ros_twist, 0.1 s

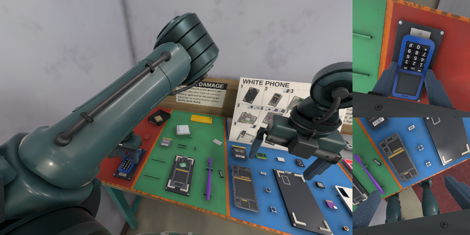R 408 -85 193, 0 0 -100, 0 -100 0, 110. L 309 369 30, -1 0 -100, -25 97 1, 47. Base. Head 29 37. Camera 105 42 488, 70 39 -60, 49 -87 0

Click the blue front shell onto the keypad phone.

right_twist: {linear: {x: 0.000, y: 0.000, z: 0.000}, angular: {x: 0.00, y: 0.00, z: 0.00}}
right_gripper: {position: 0.110}
left_twist: {linear: {x: -0.002, y: 0.004, z: -0.028}, angular: {x: 0.00, y: 0.00, z: 0.00}}
left_gripper: {position: 0.038}
cmd_vel: {linear: {x: 0.000, y: 0.000}, angular: {z: 0.00}}
head: {pan: 0.00, tilt: 0.00}
